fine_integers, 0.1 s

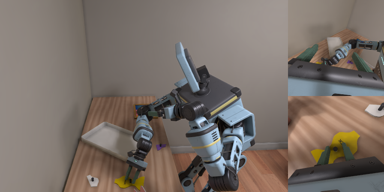R 594 101 24, 54 39 -75, 59 -81 1, 39. L 455 161 474, 33 -87 -38, -94 -34 -5, 110. Base. Camera 852 1024 980, -31 -86 -41, -94 34 1
59371,10076,2352,-26161,-8550,-9980,3948,45535,16055,47361,17739,-12978,12405,11000,0,0,0

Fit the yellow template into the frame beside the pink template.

59391,10062,2355,-26166,-8546,-9983,48,45536,16049,47353,17739,-12979,12403,11000,-4,-1,0
